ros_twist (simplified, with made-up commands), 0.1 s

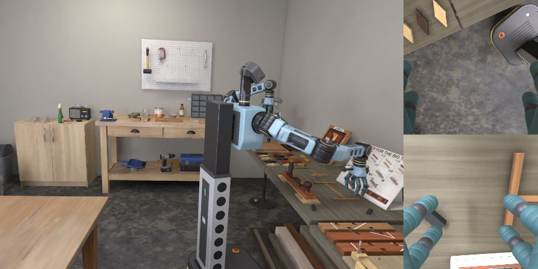R 517 -409 97, -1 1 -100, 28 96 1, 64, tips 18 -40 131, 19 40 131, -19 39 131, -19 -40 131. L 388 246 386, 0 0 -100, -65 -76 0, 112, tips 18 66 131, 19 -66 131, -19 -66 131, -19 66 131. Base. Camera -748 -1399 660, 36 91 -21, 93 -36 4

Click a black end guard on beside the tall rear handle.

right_twist: {linear: {x: 0.029, y: -0.124, z: -0.031}, angular: {x: -0.03, y: 0.01, z: -1.60}}
right_gripper: {position: 0.064}
right_thumb: {thumb_x: 0.000, thumb_y: 0.000, thumb_z: 0.000}
right_index: {index_x: 0.000, index_y: 0.000, index_z: 0.000}
right_middle: {middle_x: 0.000, middle_y: 0.000, middle_z: 0.000}
right_ring: {ring_x: 0.000, ring_y: 0.000, ring_z: 0.000}
left_twist: {linear: {x: 0.000, y: 0.000, z: 0.000}, angular: {x: 0.00, y: 0.00, z: 0.00}}
left_gripper: {position: 0.111}
left_thumb: {thumb_x: 0.000, thumb_y: 0.000, thumb_z: 0.000}
left_index: {index_x: 0.000, index_y: 0.000, index_z: 0.000}
left_middle: {middle_x: 0.000, middle_y: 0.000, middle_z: 0.000}
left_ring: {ring_x: 0.000, ring_y: 0.000, ring_z: 0.000}
cmd_vel: {linear: {x: 0.000, y: 0.000}, angular: {z: 0.00}}
